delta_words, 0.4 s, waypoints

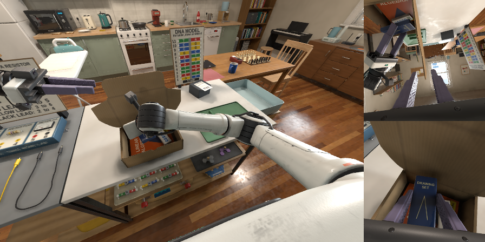R -171 397 344, -38 75 53, 81 0 58, 59. L -315 216 376, 90 25 35, -37 0 93, 35. Base. Head -17 46. Camera 520, 0 72 70, 100 0 0

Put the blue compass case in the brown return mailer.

R left 5 down 42 near 1 tipaway 0 close 10 L right 0 B500500500 E500499
